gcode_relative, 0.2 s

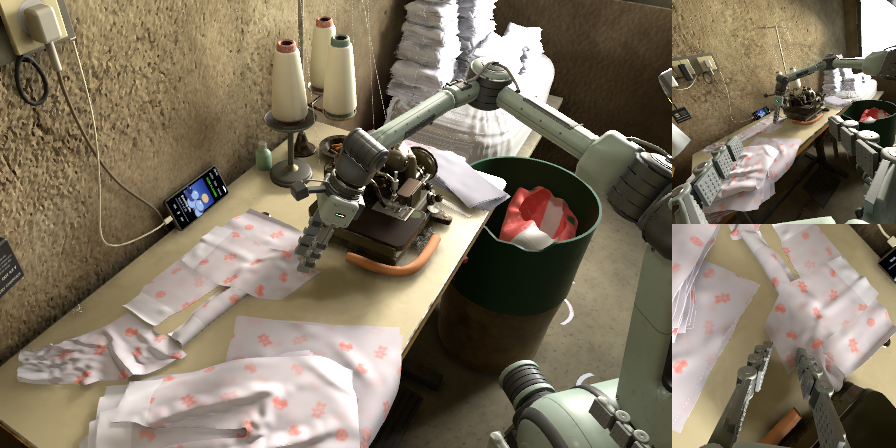R 620 -377 820, 43 -4 -90, -11 -99 -1, 36. L 468 128 1018, 11 -99 -7, -99 -10 -6, 116. Camera 752 368 1536, -19 -74 -65, -97 24 1

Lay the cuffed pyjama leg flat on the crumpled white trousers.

T1 G91 G1 X3.3 Y2.2 Z-0.2 A0.2 B-0.5 C7.8 S36.0
